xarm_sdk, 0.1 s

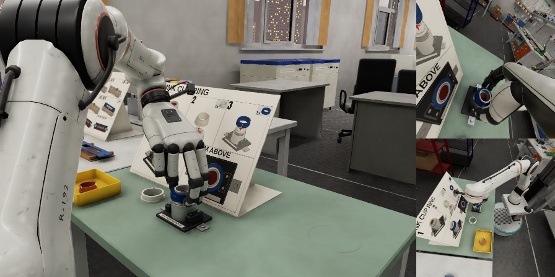R 560 159 70, 0 0 -100, -45 -89 0, 66, tips 21 23 176, 33 110 178, 8 110 178, -14 59 87, -31 57 81. Camera -11 -232 371, 84 48 -26, 50 -87 1
arm.set_servo_cartesian([560.1, 158.8, 70.0, -179.8, -0.2, -26.6])
arm.set_gripper_position(413)
arm.move_thumb(21.4, 22.8, 176.4)
arm.move_index(33.4, 110.1, 178.1)
arm.move_middle(8.5, 110.5, 178.0)
arm.move_ring(-14.4, 58.6, 86.8)
arm.move_little(-30.8, 56.6, 80.8)

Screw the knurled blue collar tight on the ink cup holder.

arm.set_servo_cartesian([560.6, 157.2, 69.9, -179.9, -0.1, -10.9])
arm.set_gripper_position(473)
arm.move_thumb(21.4, 17.6, 176.4)
arm.move_index(33.4, 115.2, 178.1)
arm.move_middle(8.5, 115.5, 177.9)
arm.move_ring(-14.2, 56.5, 91.5)
arm.move_little(-30.7, 56.4, 83.8)
